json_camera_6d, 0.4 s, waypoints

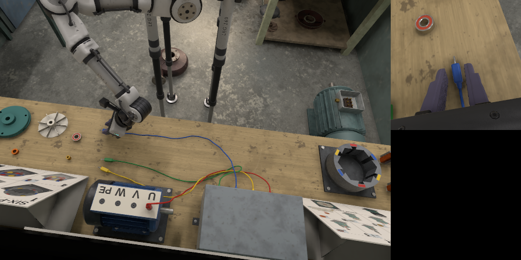R -336 -7 915, -69 26 67, 12 -88 46, 25. Camera 854, 4 -46 -89
{"arm": {"position": [-0.336, -0.007, 0.915], "rotation": [-0.709, -0.401, -0.580, 0.120, -0.879, 0.461], "gripper": 0.025}}

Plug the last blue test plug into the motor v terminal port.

{"arm": {"position": [-0.341, -0.004, 0.922], "rotation": [-0.709, -0.401, -0.581, 0.119, -0.879, 0.462], "gripper": 0.025}}
